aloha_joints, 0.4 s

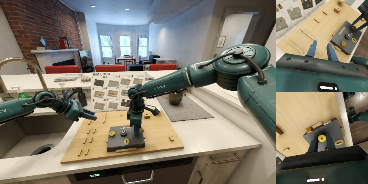R joints 120 11 -130 86 -55 63 160, 489 -54 978, 0 0 -100, -97 23 0, 26. L joints 96 55 -97 94 -64 46 -32, 563 167 1034, 34 -63 -69, -88 -48 0, 34. Torso joints 396. Base. Camera 121 -12 1358, 90 -11 -41, -13 -99 0
[1.677, 0.955, -1.697, 1.634, -1.112, 0.806, -0.567, 0.31, 2.089, 0.186, -2.268, 1.506, -0.952, 1.097, 2.789, 0.23, 0.396, 0.000, 0.000, 0.000]

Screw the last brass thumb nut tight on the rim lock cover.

[1.677, 0.954, -1.697, 1.634, -1.112, 0.805, -0.567, 0.31, 2.089, 0.186, -2.265, 1.504, -0.953, 1.100, 2.781, 0.37, 0.396, 0.000, 0.000, 0.000]
